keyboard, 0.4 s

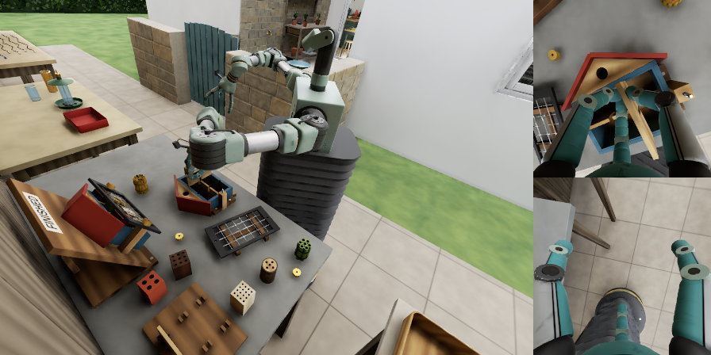R -205 540 1302, -45 88 13, 78 31 54, 142, tips 0 -82 147, 71 41 147, -71 41 147. L -227 630 744, -28 92 -28, -77 -4 64, 2, tips 0 14 146, 5 -4 145, -5 -4 146. Base. Camera 738, 7 63 77, 99 -11 0

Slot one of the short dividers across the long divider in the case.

L> d2 f6 w1 k1 j1 z18
